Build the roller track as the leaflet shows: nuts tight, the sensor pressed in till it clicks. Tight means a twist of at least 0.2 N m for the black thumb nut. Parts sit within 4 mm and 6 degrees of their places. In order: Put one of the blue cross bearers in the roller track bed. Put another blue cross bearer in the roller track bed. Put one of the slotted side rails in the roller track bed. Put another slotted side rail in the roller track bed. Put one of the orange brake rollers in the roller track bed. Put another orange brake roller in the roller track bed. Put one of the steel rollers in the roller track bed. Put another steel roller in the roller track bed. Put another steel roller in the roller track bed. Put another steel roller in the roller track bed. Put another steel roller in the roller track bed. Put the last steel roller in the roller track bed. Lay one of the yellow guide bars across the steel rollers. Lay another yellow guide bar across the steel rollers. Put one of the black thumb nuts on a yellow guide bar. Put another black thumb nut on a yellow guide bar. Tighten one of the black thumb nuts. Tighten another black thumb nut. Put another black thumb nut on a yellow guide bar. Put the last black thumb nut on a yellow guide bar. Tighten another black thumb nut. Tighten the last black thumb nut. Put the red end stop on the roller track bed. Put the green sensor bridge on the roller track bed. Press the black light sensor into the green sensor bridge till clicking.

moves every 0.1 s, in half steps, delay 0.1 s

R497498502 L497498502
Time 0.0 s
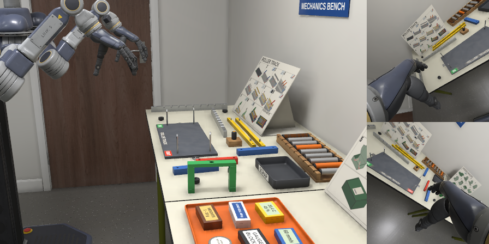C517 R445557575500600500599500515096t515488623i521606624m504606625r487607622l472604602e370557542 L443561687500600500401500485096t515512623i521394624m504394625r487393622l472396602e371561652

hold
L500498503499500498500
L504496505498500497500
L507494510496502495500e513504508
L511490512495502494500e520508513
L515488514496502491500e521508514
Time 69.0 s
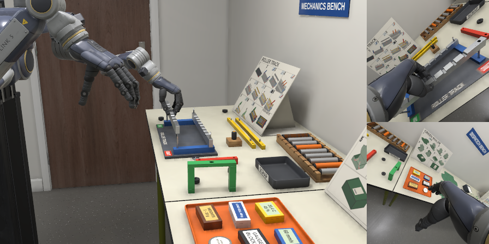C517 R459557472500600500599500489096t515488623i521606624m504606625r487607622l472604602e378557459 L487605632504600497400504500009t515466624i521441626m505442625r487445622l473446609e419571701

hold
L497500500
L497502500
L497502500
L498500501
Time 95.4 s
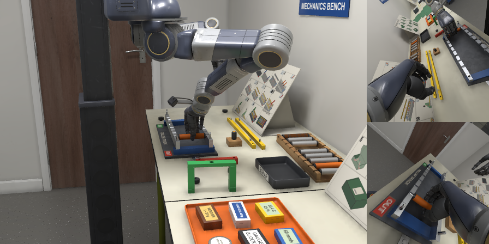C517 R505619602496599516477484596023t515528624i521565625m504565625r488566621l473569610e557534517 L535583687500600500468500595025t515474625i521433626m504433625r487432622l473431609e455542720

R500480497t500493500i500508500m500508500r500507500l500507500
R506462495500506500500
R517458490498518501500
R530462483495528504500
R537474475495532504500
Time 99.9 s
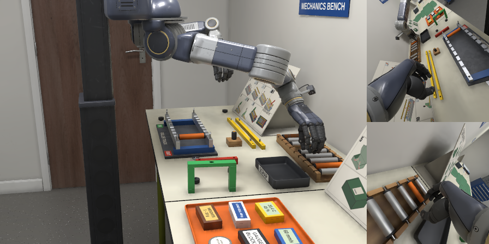C517 R600615552501599488543488410037t515521624i521573625m504573625r488573621l473575610e555545517 L535583687500600500468500595025t515474625i521433626m504433625r487432622l473431609e455541720

R536506478498532494500
R533508481496530495500
R528512484496526495500
R519518488499518496500
R511522492500510497500
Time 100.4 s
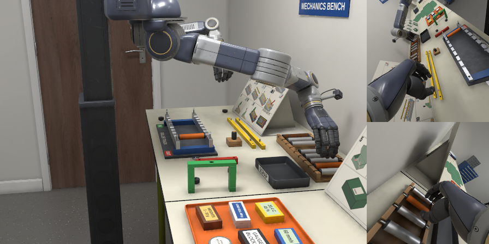C517 R609618548501599485515485402037t515521624i521573625m504573625r488573621l473575610e557549525 L536583687500600500468500595025t515474625i521433626m504433625r487432622l473431609e455541720

R504514495499506498500
hold
hold
hold
hold
hold
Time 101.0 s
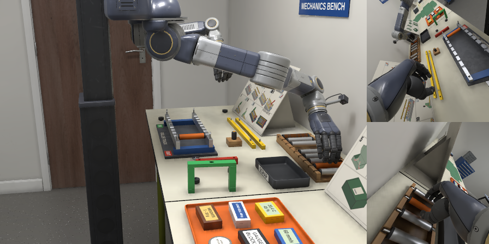C517 R610620547502599484512484402037t515521624i521573625m504573625r488573621l473575610e557550526 L535583687500600500468500595025t515474625i521433626m504433625r487432622l473431609e455541720

R497510500500498500500t500504500i500495500m500497500r500496500l500498500
R497522500t500505500m500496500l500497500
R497526500502498499500t500505500i500495500m500496500r500496500
R497522500t500504500i500494500m500496500r500496500l500496500
Rt500504500i500495500m500496500r500496500l500496500
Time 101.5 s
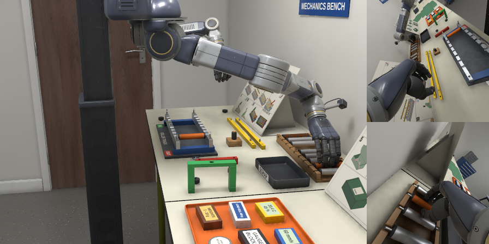C517 R610625547502599485513485402027t515526624i521567626m504569625r488569621l473572610e557553527 L536583687500600500468500595025t515474625i521433626m504433625r487432622l473431609e455541720

R499502498t500503500i500494500m500496500r500496500l500496500
Rt500504500i500494500m500496500r500496500l500495500
Rt500504500i500496500m500496500r500496500l500495500
Ri500500499m500496500r500496500l500494500
Rt500499500m500496500r500496500l500494500
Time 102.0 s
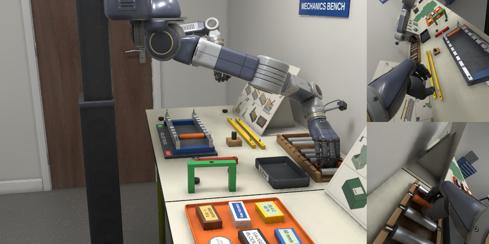C517 R610626547502599485513485402018t515530625i521562626m504563625r488562621l472565610e557553527 L535583687500600500468500595025t515474625i521433626m504433625r487432622l473431609e455541720

Rm500496500r500496500l500494500
Rt500507498i499494499m500500499r500495500
Rt501515496i499491498m500499499
R497500500t502520494i499490497m500498498r500498499
Ri500491497r500497499
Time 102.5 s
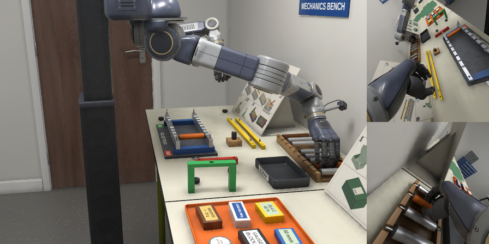C517 R610626547502599485513485402015t515531624i521561625m504561624r487560622l472559610e557553527 L535583687500600500468500595025t515474625i521433626m504433625r487432622l473431609e455541720

Rt502517495m500497499
R496490498i500490497
R496470498500498500500e506478495
R488454507501490502500t501517495r501496498
R472446516501478504500
R459452523502470506500
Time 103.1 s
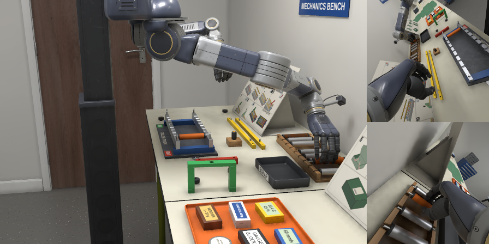C517 R608619549502599485519485403015t516531624i521561625m504561625r488559622l472559610e557547522 L536583687500600500468500595025t515474625i521433626m504433625r487432622l473431609e455541720

R457468527504466505500
R456480528504464505500r500498499
R456486528502462506500e496482481
R456488528502464506500e496482481
R455492526504464505500e494488482
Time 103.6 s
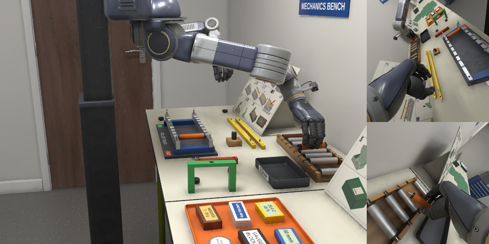C517 R596612557502599488551489415015t516531624i521561625m504561625r488559621l472559610e555543515 L535583687500600500468500595025t515474625i521433626m504433625r487432622l473431609e455541720

R456494528504464505500e494490482
R456496528504464505500e495492486
R456498528504464505500e496490488
R455498526504464505500t499516494i499489496e496488488
R455498526504462505500
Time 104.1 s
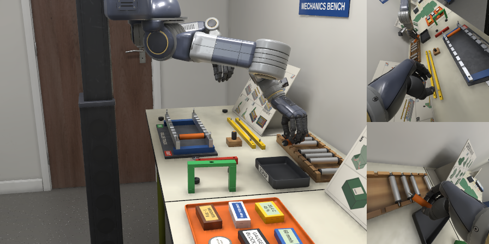C517 R584611565501600492578494438015t516532624i521561625m504561625r488559621l472559610e554540511 L535583687500600500468500595025t515474625i521433626m504433625r487432622l473431609e455541720

R456498528505462504500
R456500528505464504500
R456500528504464502500
R456498528504464502500e499490498
R456498528504464502500e500484497
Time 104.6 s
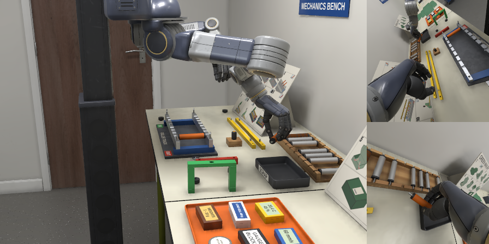C517 R572611573501600495595498469015t515531624i521561625m504561625r488559621l472559610e553538508 L535583687500600500468500595025t515474625i521433626m504433625r487432622l473431609e455541720

R456498528504462502500
R455500526504464502500
R455500526504464502500
R454498529504462502500e501490502
R456498528504464502500e502488503
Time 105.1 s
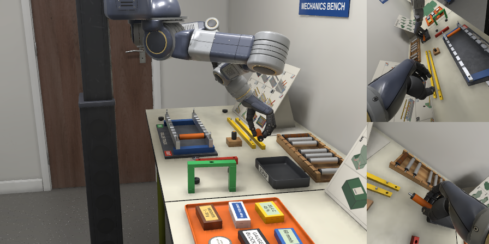C517 R560611581500600499600500505015t515531624i521561625m504561625r488559621l472559610e553536508 L535583687500600500468500595025t515474625i521433626m504433625r487432622l473431609e455541720

R456500528506464501500e500494500
R455500526506462501500e498494501
R455498526503462500500e504490505
R455498526504464499500e504494505
R456498528506464501500e502496506
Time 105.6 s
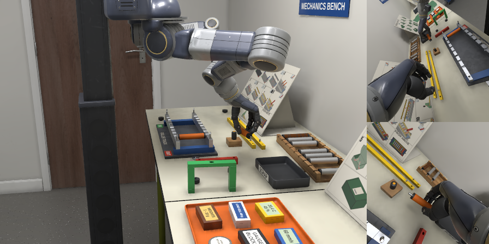C517 R548610589499600502592500540015t515531624i521561625m504561625r488559621l472559610e553534509 L535583687500600500468500595025t515474625i521433626m504433625r487432622l473431609e455541720

R456500528506464501500e503494508
R456498528504464499500
R454498529504462499500
R454500529504462499500
R455500526506464498500e509492518
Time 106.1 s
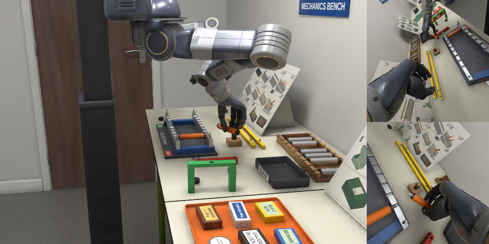C517 R535611598498600505572497570015t515531624i521561625m504561625r488559621l472559610e555533513 L535583687500600500468500595025t515474625i521433626m504433625r487432622l473431609e455541720

R455500526506464498500e508492524
R456498528504464499500e509494523
R456498528503464498500e511498524
R455500526505464496500e512496526
R455498526505462496500
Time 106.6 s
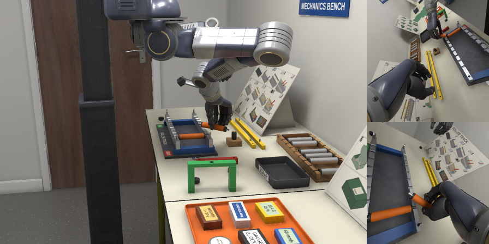C517 R523611606498600509543493590015t515531624i521561625m504561625r488559621l472559610e558532521 L535583687500600500468500595025t515474625i521433626m504433625r487432622l473431609e455542720

R457498527505462496500t500516496m500498500
R457498527506464498500
R456500528506464498500
R456500528505464496500
R457500527505466496500e508488551
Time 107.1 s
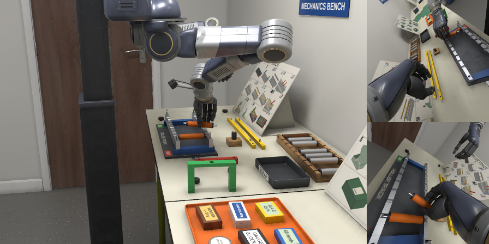C517 R511611614497599512508488599015t515531625i521561625m504561625r488559621l472559610e561530532 L535583687500600500468500595025t515474625i521433626m504433625r487432622l473431609e455542720

R458500524505466496500e505486551
R466506518505472496500e503498538
R477512512503482498500
R488512504502492499500
R494506499
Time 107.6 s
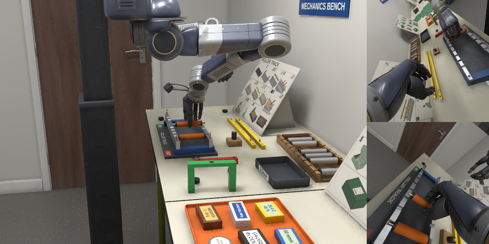C517 R502613620497599515483485597015t515531625i521561625m504561625r488559621l472559610e562530542 L535583687500600500468500595025t515474625i521433626m504433625r487432622l473431609e455541720

hold
hold
hold
hold
R500502497501498502500
R503504498501496502500
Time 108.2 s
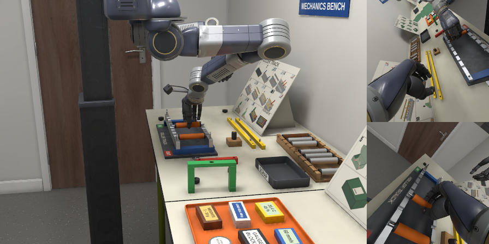C517 R502613620496599515482485597015t515531625i521561625m504561625r488559621l472559610e562531541 L535583687500600500468500595025t515474625i521433626m504433625r487432622l473431609e455541720

R503506498500496500500
R502508499500496500500
R499510498
R498512497
R498514497
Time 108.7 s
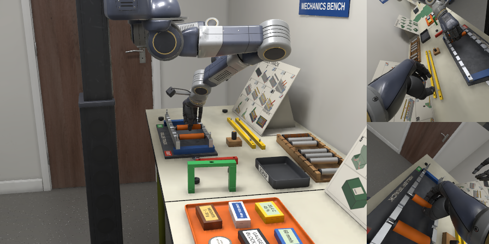C517 R503616620496599515480484597015t515531625i521561625m504561625r488559621l472559610e562533541 L535583687500600500468500595025t515474625i521433626m504433625r487432622l473431609e455541720

R499516498
R499510498
hold
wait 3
Rt500508498i500494499m500499500r500499500
Rt499500500i500499500m500499500r500499500
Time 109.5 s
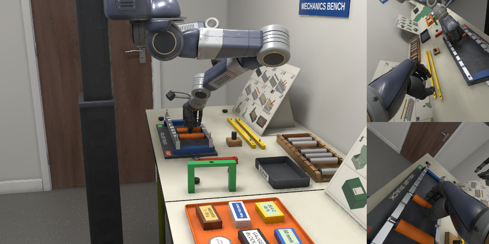C517 R503618620496599515480485597015t515531625i521561625m504561625r488559621l472559610e562535540 L535583687500600500468500595025t515474625i521433626m504433625r487432622l473431609e455541720

Rt500499500i500501500m500502500r500502500l500502500
Rt500498500i500503500m500503500r500503500l500503500
Rt500498500i500504500m500504500r500504500l500504500
hold
Rt500498500i500501500r500502500l500503500
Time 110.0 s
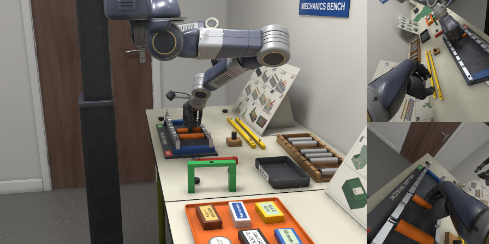C517 R503618620496599515480484597022t515528625i521565626m504565625r487563622l472562610e562535540 L535583687500600500468500595025t515474625i521433626m504433625r487432622l473431609e455541720

Rt500499500r500503500l500506500
Rt500500499
hold
Rt500501500
hold
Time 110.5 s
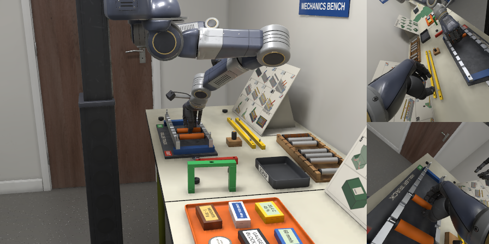C517 R503618620496599515480484597023t515528625i521565626m504565625r487566622l472568610e562535540 L535583687500600500468500595025t515474625i521433626m504433625r487432622l473431609e455541720

hold
R500480497500502500500t500493500i500508500m500508500r500507500l500507500
R505462494500506500500
R522456486500516503500m500506500
R539460479496528505500
R547472475495534504500e493464460
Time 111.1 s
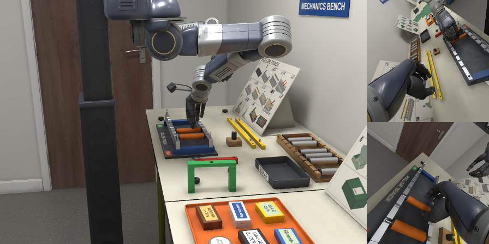C517 R508610618495599514493486599037t515521625i521573626m504573625r487573622l472575610e561527535 L535583687500600500468500595025t515474625i521433626m504433625r487432622l473431609e455541720

R548484474495536504500e490480463
R548492474495538504500e491490462
R551496475495538504500e490496460
R550498473495536504500e488498464
R548502474494536502500
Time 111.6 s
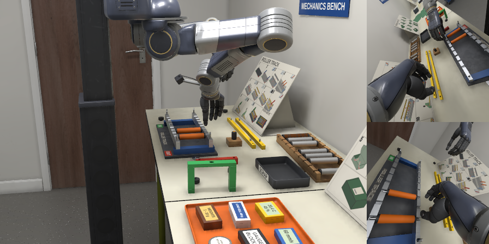C517 R522607611496599511529491595037t515521625i521573626m504573625r487573622l472575610e559523523 L535583687500600500468500595025t515474625i521433626m504433625r487432622l473431609e455541720

R548502474494536502500
R549504476494536502500
R549504476496538501500
R548504474496538501500e495502486
R550504473496536501500e494498489
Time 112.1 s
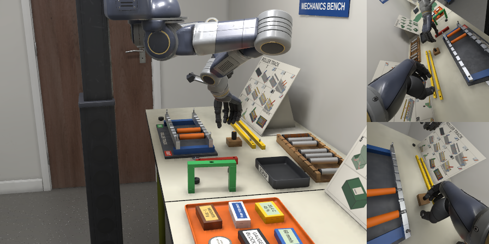C517 R536609604497600507561496579037t515521625i521573626m504573625r487573622l472575610e557524517 L535583687500600500468500595025t515474625i521433626m504433625r487432622l473431609e455541720

R548504474496536501500e496500488
R547504473496538501500e497502492
R546504471496538501500
R546504471496536501500
R545504469496536501500
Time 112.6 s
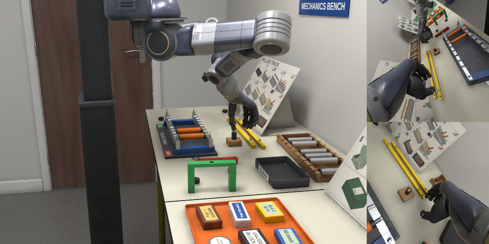C517 R550610597498600504585500553037t515521625i521573626m504573625r487573622l472575610e555525514 L535583687500600500468500595025t515474625i521433626m504433625r487432622l473431609e455541720

R545504469494538499500e500506497
R545504469494538499500e503500500
R543504468496536498500e500504500
R542506466496536498500e500506500
R539506466496536501500
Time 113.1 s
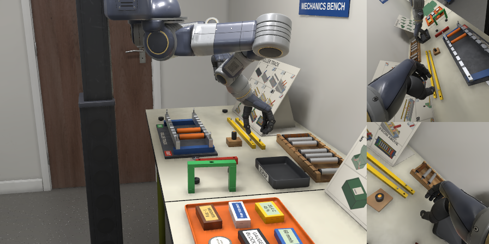C517 R563612588499600500598501519037t515521625i521573626m504573625r487573622l472575610e555527513 L535583687500600500468500595025t515474625i521433626m504433625r487432622l473431609e455542720

R541502465496536498500
R541504465496538498500
R540504463496538498500e502506506
R539504461496536498500
R539504461496536498500
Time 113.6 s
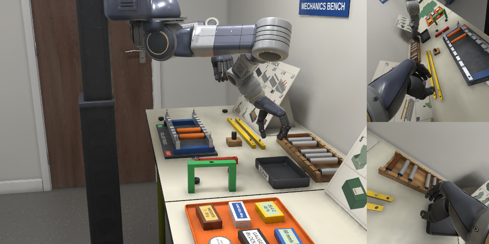C517 R575613578499600497599500484037t515521625i521573626m504573625r487573622l472575610e555529513 L536583687500600500468500595025t515474625i521433626m504433625r487432622l473431609e455541720

R536504461496538498500
R537504460495538496500
R537504460495536496500e503508508
R535504459498536497500e502504506
R535502457496536495500
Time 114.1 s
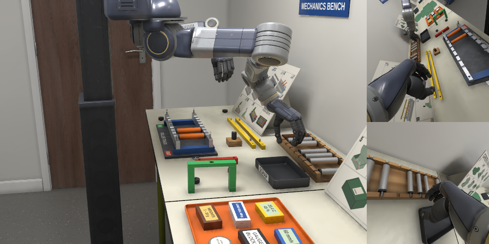C517 R586614567500600494586497450037t515521625i521573626m504573625r487573622l472575610e555532513 L536583687500600500468500595025t515474625i521433626m504433625r487432622l473431609e455541720

R535504457495536496500
R535504457496538495500
R535504457496538495500e503510508
R534504455496536495500e503506508
R534504455496536495500
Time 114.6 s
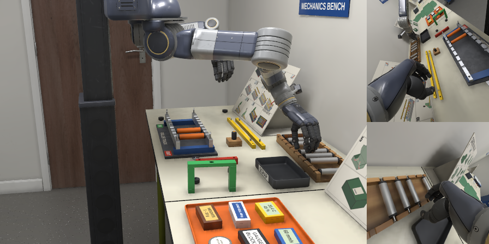C517 R596616555501599490563492423037t515521625i521573626m504573625r487573622l472575610e555535514 L536583687500600500468500595025t515474625i521433626m504433625r487432622l473431609e455541720

R534504455496536495500
R535504457496536495500
R533504458496536495500
R533504458497536492500
R532504459497536492500e506510518
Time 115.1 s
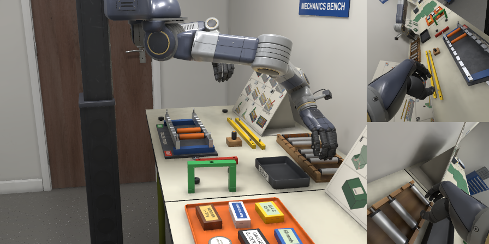C517 R606617543501599487531487406037t515521625i521573626m504573625r487573622l472575610e556539516 L536583687500600500468500595025t515474625i521433626m504433625r487432622l473431609e455541720

R529506461496532495500e507510522
R521510472498522497500e504514519
R510516483498512497500
R504512492499506498500
R500502497
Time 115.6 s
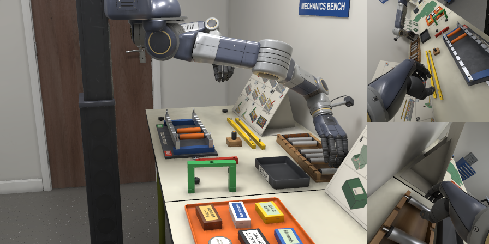C517 R611620537501599484512484402037t515521625i521573626m504573625r487573622l472575610e557542520 L536583687500600500468500595025t515474625i521433626m504433625r487432622l473431609e455541720

hold
hold
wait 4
R498498501
hold
hold
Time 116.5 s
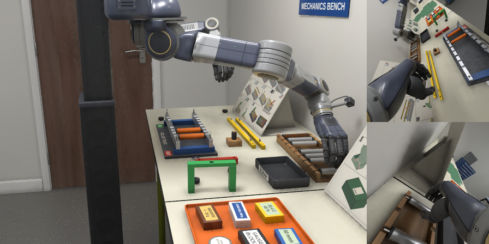C517 R611620537501599484513484402037t515521625i521573626m504573625r487573622l472575610e557542520 L535583687500600500468500595025t515474625i521433626m504433625r487432622l473431609e455541720

hold
R499510498502500499500t500506500i500494500m500495500r500495500l500496500
R497522500
R497526500t500506500i500494500m500495500r500495500
R499522498t500505500i500494500m500494500r500495500l500495499
R497512500t500505500i500494500m500495500r500495500l500495500
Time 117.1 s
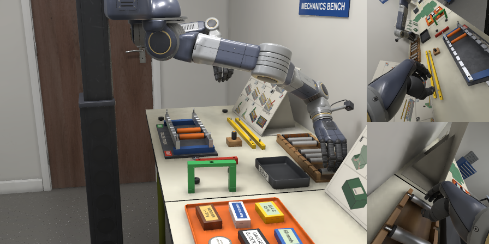C517 R611625537502599485512485402025t515527625i521567626m504568626r487568622l472571610e557546521 L536583687500600500468500595025t515474625i521433626m504433625r487432622l473431609e455541720

R497504500t500505500i500494500m500494500r500495500l500495500
Rt500505500i500499500m500494500r500494500l500495500
Rt500500499m500494500r500495500l500494500
Rt501505499i500495499m500499499r500493500l500492500
Rt501512497i500491498m500498498r500498499
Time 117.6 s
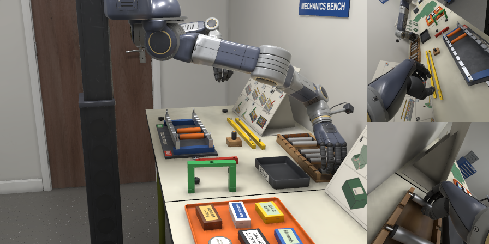C517 R611626537502599485512485402018t515530625i521563626m504561627r487561622l472562609e557546522 L535583687500600500468500595025t515474625i521433626m504433625r487432622l473431609e455541720

Rt502519494i500489496m500497497r500497499
Rt502519494m500496498r501496498
Rt502519493i499489496m500495498r501497499l501499500
Rt502518494i499489497
R499496498
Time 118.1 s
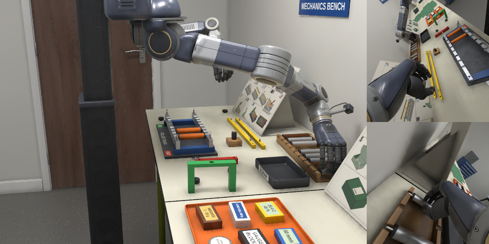C517 R611626537502599485513485402015t515532624i521561625m504561625r488560622l472557609e557546522 L535583687500600500468500595025t515474625i521433626m504433625r487432622l473431609e455541720

R497478500
R492458503500496500500e503472490
R479448518501484502500e499460478
R465446531502474503500e497462475
R456458538502468506500e494466475
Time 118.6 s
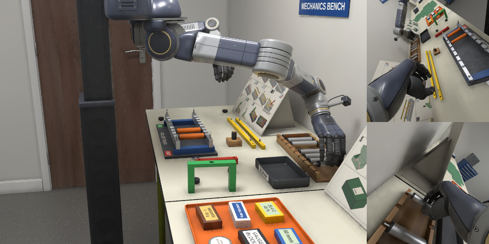C517 R608617540502599486521486403015t516532624i521561626m503561625r488560622l473557609e556538517 L536583687500600500468500595025t515474625i521433626m504433625r487432622l473431609e455541720

R454472542502464506500e495476484
R452482543502464506500e495484486
R455488543504464505500t500518494i499488496e497486492
R454494542504464505500e498488494
R454494542504462505500e498486494
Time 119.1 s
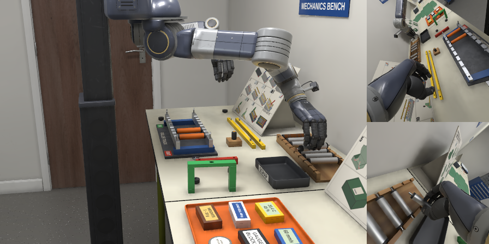C517 R596611552502599489553489416015t516532624i521561626m503561625r488560622l473557609e555533513 L536583687500600500468500595025t515474625i521433626m504433625r487432622l473431609e455541720

R452496543505462506500e499492498
R454498542504464505500e501490502
R454500542504464505500
R453498545505464504500
R452498543504464502500
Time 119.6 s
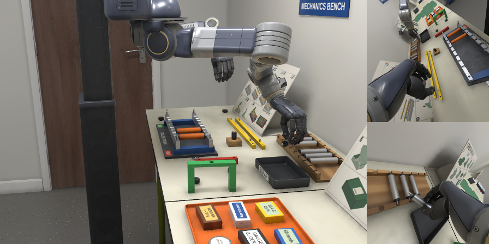C517 R583610565501600492580495440015t516532624i521561626m503561625r488560622l473557609e555531513 L535583687500600500468500595025t515474625i521433626m504433625r487432622l473431609e455541720

R452500543502462503500e504496509
R454500542504462505500e504494512
R454498542505464504500e504490509
R454498542504464502500
R454498542504464502500
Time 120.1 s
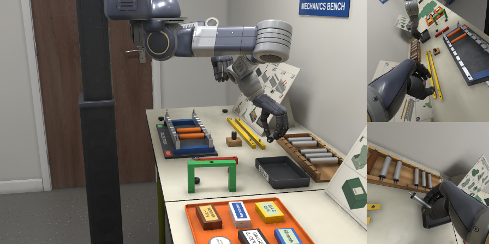C517 R570610577500600496596499472015t516532624i521561626m503561625r488560622l473557609e557529516 L535583687500600500468500595025t515474625i521433626m504433625r487432622l473431609e455541720

R454500542504464502500t499518494m501496499r500497499
R454500542504462502500e506498521
R452500543504462502500e508492521
R454498542506464501500
R452498543506464501500
